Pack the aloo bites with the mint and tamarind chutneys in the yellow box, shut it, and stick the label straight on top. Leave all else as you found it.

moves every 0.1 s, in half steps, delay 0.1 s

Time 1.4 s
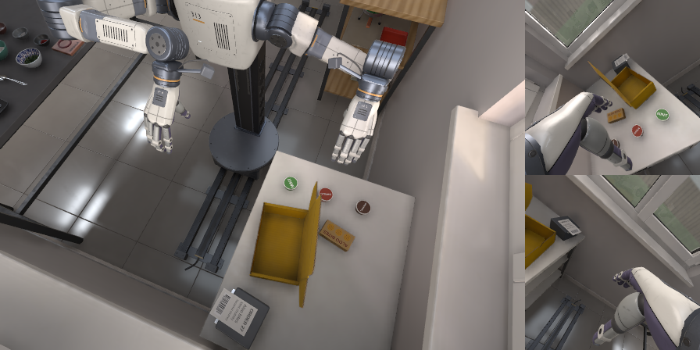C566 R437655352500600500465500406096t515488623i521606624m504606625r487607622l472604602e370614411 L550659348500600500535500594096t515512623i521394624m504394625r487393622l472396602e589669419

R500458500e500458500 L500458500e500458500
R500458500e500458500 L500460500e499458502
R500456500e500456500 L500458500e500456500
R500458500e500458500 L500458500e500458500
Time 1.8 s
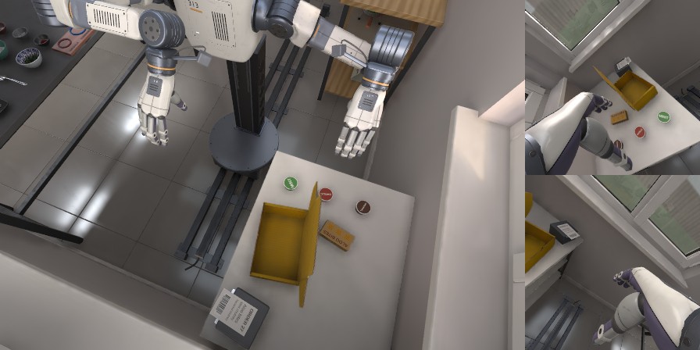C566 R436646352500600500465500406096t515488623i521606624m504606625r487607622l472604602e370605411 L550650348500600500535500594096t515512623i521394624m504394625r487393622l472396602e589660419

R500456500e500458500 L500456500e500458500
R500458500e500458500 L500458500e500458500
R500462500e500460500 L500460500e500460500
R500462500e500460500 L500462500e500462500
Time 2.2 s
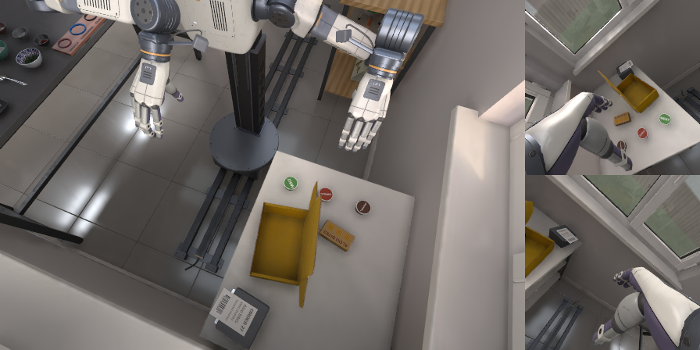C566 R436637352500600500465500406096t515488623i521606624m504606625r487607622l472604602e370596411 L550641348500600500535500594096t515512623i521394624m504394625r487393622l472396602e589651419

R500458500e500460500 L500458500e500460500
R500458500e500458500 L500460500e500460500
R500460500e500458500 L500458500e500458500
R500460500e500458500 L500460500e500458500
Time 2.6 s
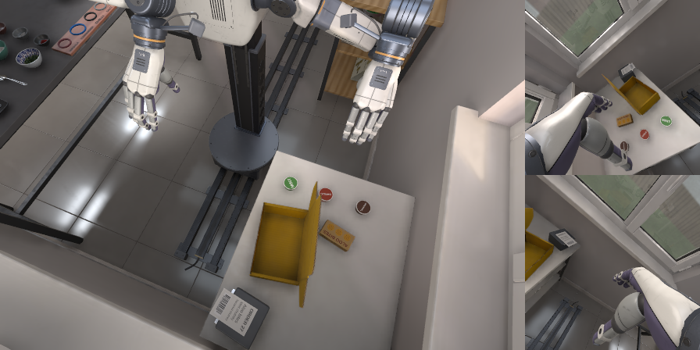C566 R437629352500600500465500406096t515488623i521606624m504606625r487607622l472604602e370588411 L550633348500600500535500594096t515512623i521394624m504394625r487393622l472396602e589643419

R500458500e500460500 L500458500e500458500
R500460500e500460500 L500460500e500460500
R500460500e500460500 L500460500e500460500
R500460500e500460500 L500460500e500460500
